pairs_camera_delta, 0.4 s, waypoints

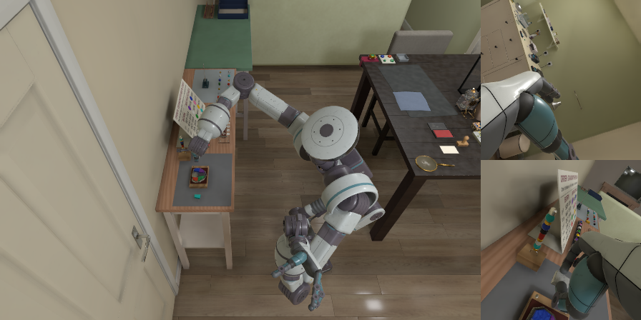R -248 -22 1802, -7 62 78, -2 -79 62, 8, tips 24 37 134, 27 75 136, 9 56 80. L 171 404 992, -59 49 -64, -79 -53 32, 119, tips 21 13 152, 30 -130 154, 6 -130 154. Base. Camera 1434, -1 -65 -76

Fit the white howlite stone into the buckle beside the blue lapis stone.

R: position x=-6 y=+71 z=-32 rotation rx=-0.5 ry=+6.3 rz=+0.8 grip=-8 thumb thumb_x=+1 thumb_y=+9 thumb_z=-3 index index_x=+1 index_y=-9 index_z=-4 middle middle_x=+0 middle_y=+0 middle_z=+0 | L: position x=+0 y=+0 z=+0 rotation rx=-0.1 ry=+0.1 rz=+0.1 | base forward=+0 left=+0 turn_left=+0.0
